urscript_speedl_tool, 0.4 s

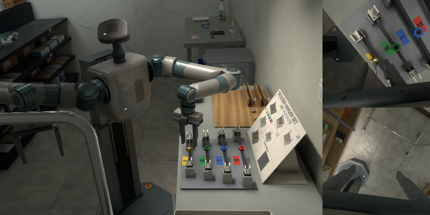R -509 691 977, 0 100 0, -97 0 -26, 128. L 68 853 1241, 0 100 0, 84 0 -54, 52. Base. Camera 974, -4 47 88, 100 8 0

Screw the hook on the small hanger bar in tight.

speedl(in_tool([0.000, 0.000, 0.000, 0.00, 0.00, 0.00]), a=5) # right
rq_move(0) # right
speedl(in_tool([0.000, 0.000, 0.000, 0.00, 0.00, -1.76]), a=5) # left
rq_move(135) # left
set_base([0.000, 0.000, 0.000])
